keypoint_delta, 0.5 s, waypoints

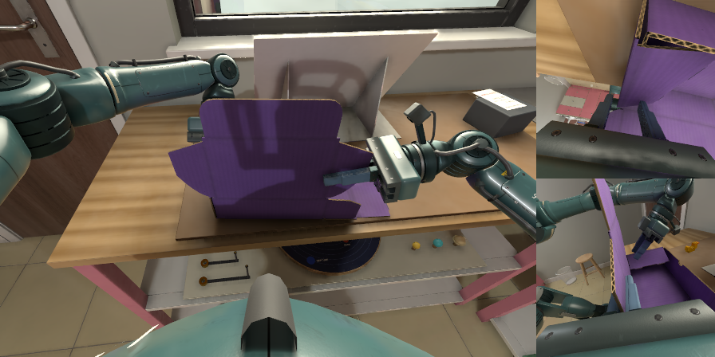R 106 293 291, -97 24 1, 1 0 100, 2. L -99 345 333, -2 74 -68, 100 1 -2, 44. Base. Head 0 46. Camera 431, 0 72 70, 100 0 0

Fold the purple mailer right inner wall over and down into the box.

R496506500502504504502504495 L494524502483500501525500499 B500500500 E501499
